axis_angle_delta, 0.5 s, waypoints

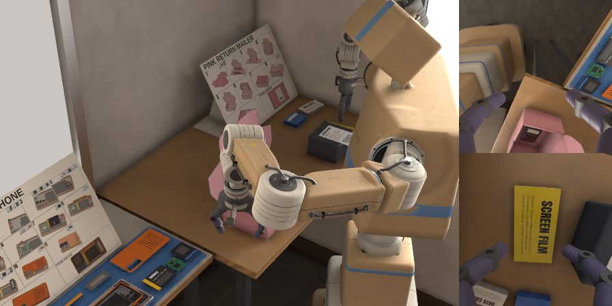R 100 -622 884, -1 1 -100, 28 96 0, 63, tips 0 -40 146, 0 39 146. L 373 204 1020, -1 -17 -98, 100 -4 0, 72, tips 0 44 146, 0 -44 146. Base. Camera 227 1471 2135, 11 -82 -57, -99 -13 0

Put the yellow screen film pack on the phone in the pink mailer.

right position: -0.2 0.0 -2.6; rotation: -0.12 -0.08 -0.99 2.3; gripper: 9.5; thumb: 0.0 -1.6 0.0; index: 0.0 1.6 0.0
left position: 0.0 0.0 0.0; rotation: -1.00 0.03 0.00 0.1; gripper: 7.1; thumb: 0.0 0.0 0.0; index: 0.0 0.0 0.0
base: 0.0 0.0 0.0
